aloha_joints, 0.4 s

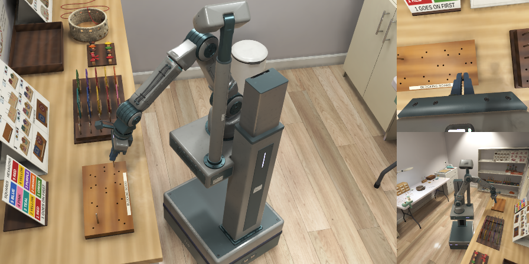R joints -94 18 0 105 -15 41 38, 53 536 119, 14 30 -94, 92 -40 1, 4. Torso joints 389. Base. Camera -1066 977 1458, 56 -42 -71, -56 -82 4
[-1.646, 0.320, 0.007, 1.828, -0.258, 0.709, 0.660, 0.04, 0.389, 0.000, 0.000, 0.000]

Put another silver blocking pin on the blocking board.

[-1.857, 0.487, -0.009, 1.575, -0.291, 0.833, 0.854, 0.00, 0.389, 0.000, 0.000, 0.000]
